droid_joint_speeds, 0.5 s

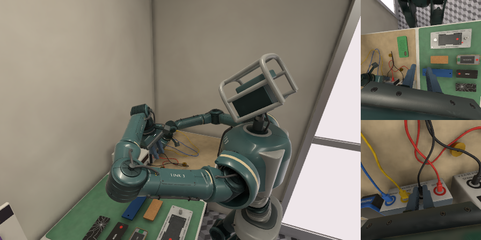R joints 78 28 -89 82 66 -69 44, 587 -108 57, 34 8 -94, -24 97 0, 11. L joints 119 52 -99 110 -52 90 -124, 368 169 293, -17 -26 -95, 1 96 -27, 27. Torso joints 423. Base. Camera -67 693 775, 48 -76 -43, -84 -54 3

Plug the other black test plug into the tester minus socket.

[0.00, 0.06, 0.01, 0.11, 0.00, -0.04, 0.05, 1.00, 0.01, 0.01, 0.00, 0.02, 0.00, 0.00, 0.01, 0.76, 0.000, 0.000, 0.000, 0.001]
